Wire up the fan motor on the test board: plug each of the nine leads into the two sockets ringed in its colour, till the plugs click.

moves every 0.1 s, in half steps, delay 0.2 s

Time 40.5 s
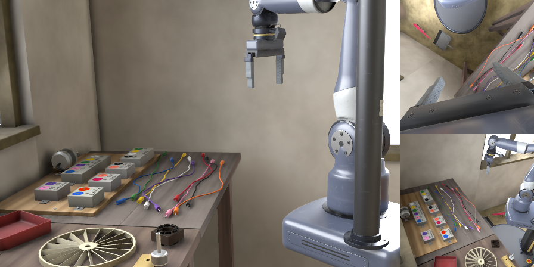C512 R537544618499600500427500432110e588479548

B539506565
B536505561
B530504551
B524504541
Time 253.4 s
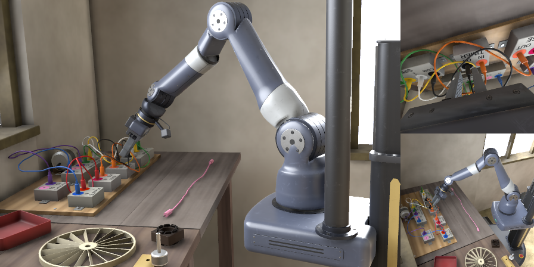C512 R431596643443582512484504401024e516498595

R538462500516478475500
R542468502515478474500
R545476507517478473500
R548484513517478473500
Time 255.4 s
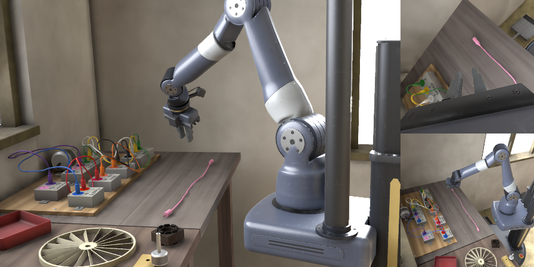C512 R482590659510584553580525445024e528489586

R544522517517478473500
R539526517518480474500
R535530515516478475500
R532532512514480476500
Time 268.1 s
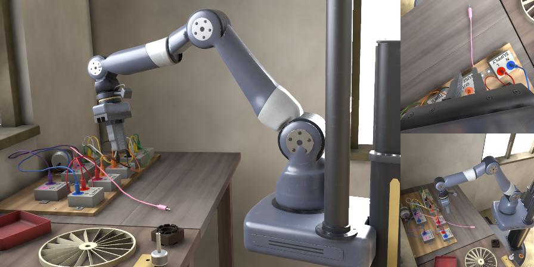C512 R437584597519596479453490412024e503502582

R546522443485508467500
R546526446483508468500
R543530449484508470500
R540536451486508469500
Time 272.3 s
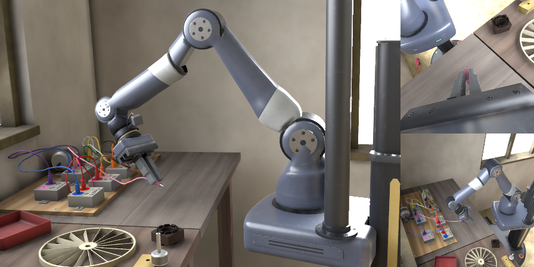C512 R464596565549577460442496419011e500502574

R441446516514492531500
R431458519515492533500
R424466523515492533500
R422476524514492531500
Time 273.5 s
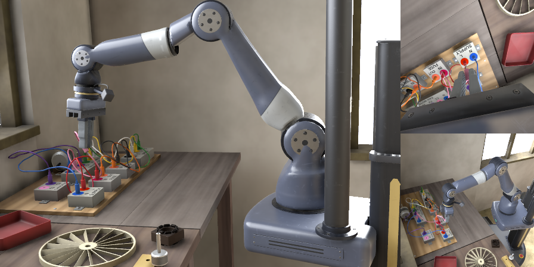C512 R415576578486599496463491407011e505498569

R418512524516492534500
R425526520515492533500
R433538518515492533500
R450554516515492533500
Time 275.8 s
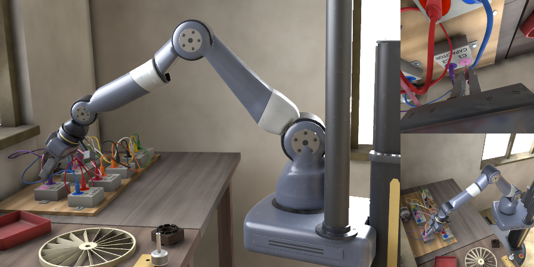C512 R384598586439578513479500402011e492509569

R503520501
R503526501499500498500
R503530501
R503530501499500494500
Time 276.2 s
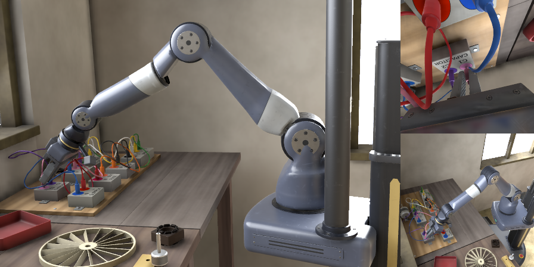C512 R384601586439578513479500402011e491510569

R503528501
R504530500
R503528501
R503516501499500494500
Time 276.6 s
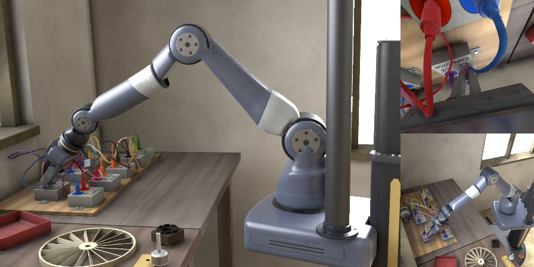C512 R384602586438578513479500402011e490511570

R503504501499502498500
R503498501
R503494501
R503496501
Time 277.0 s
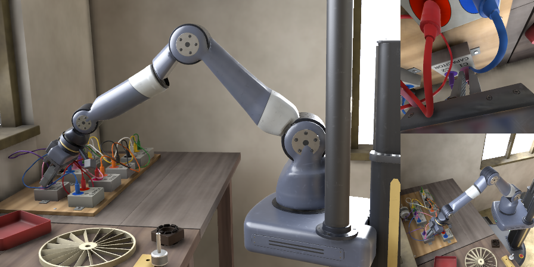C512 R384602586438578513479500402011e491511569

R503498501
hold
hold
R503498501500500500514
hold
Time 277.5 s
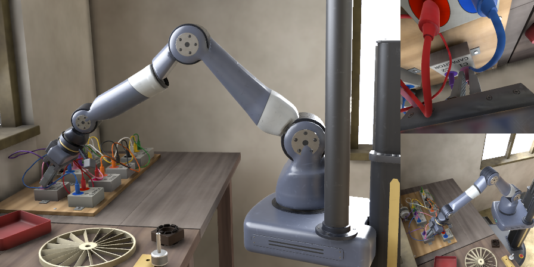C512 R384602586439578513478500402011e491511569

hold
hold
R504494500
R511488499
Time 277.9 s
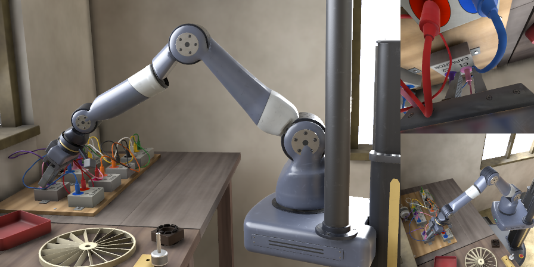C512 R384602586439578513478500402025e491511569

R522472495
R536452492500498500500
R552436495
R563430502500496500500
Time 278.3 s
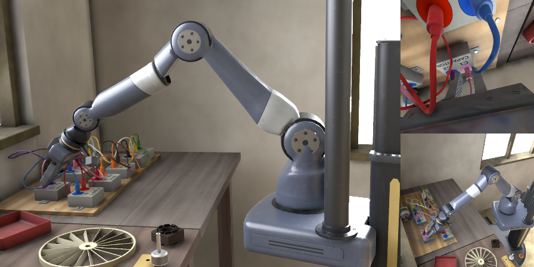C512 R387598585439578513478500402025e496506569

R569436517500496500500
R575446534500496500500
R579458548501496502526
R578466560499494503500
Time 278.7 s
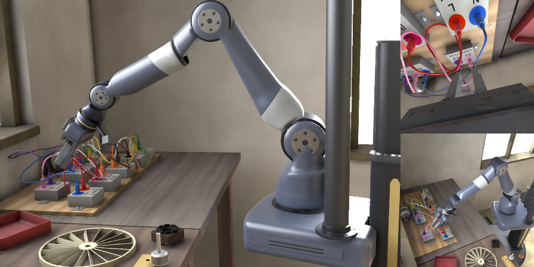C512 R399586587439578512481500402025e507496569

R577472565498494501500
R575478566500496500500
R576480568500496500500
R577478570500494500500
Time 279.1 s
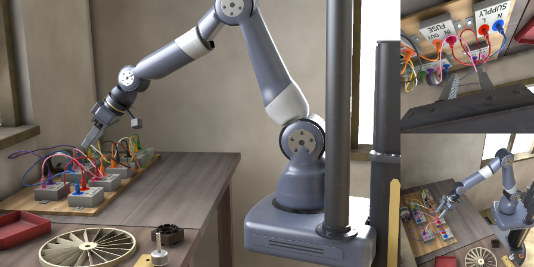C512 R418577601437577509485499401050e524487573

R574480569500494500500
R575482571502494499500
R572484570503496501500
R568482566501496502500
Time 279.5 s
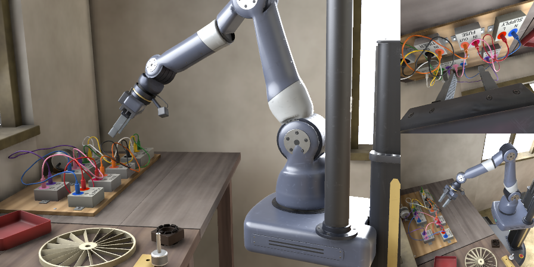C512 R432573615436577507488499401051e533485575

R556486554500496500500
R542490539
R523494522500498500500
R510498510
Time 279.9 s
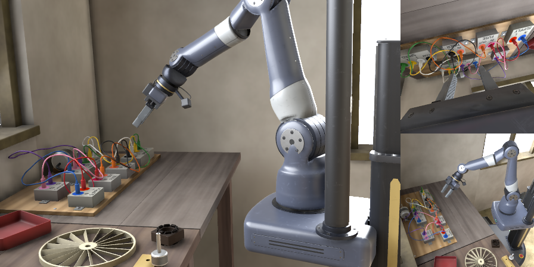C512 R447570629435576505492500400051e540483577

R504500503
hold
hold
hold
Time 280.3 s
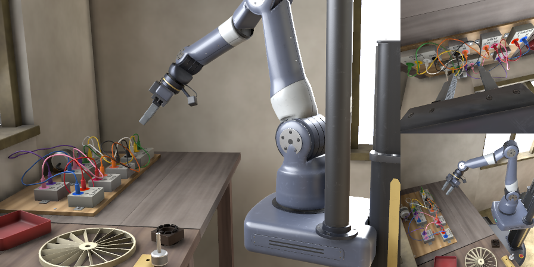C512 R450569632435576504493500400051e541483578

hold
R499500498
hold
R500500500
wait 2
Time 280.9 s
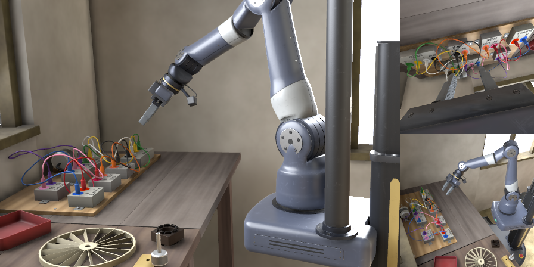C512 R449569632435576505493500400051e541483578

hold
hold
hold
hold
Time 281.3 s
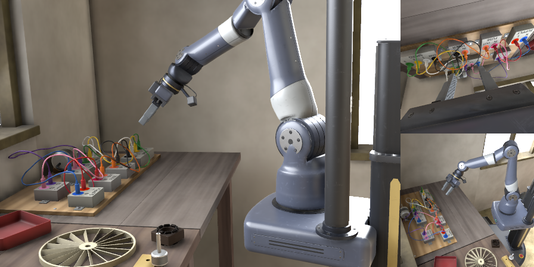C512 R449569632435576505493500400051e540483578

hold
hold
hold
hold
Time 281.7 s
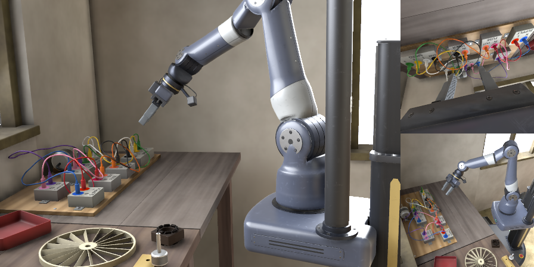C512 R449569632435576505493500400051e540483578

done
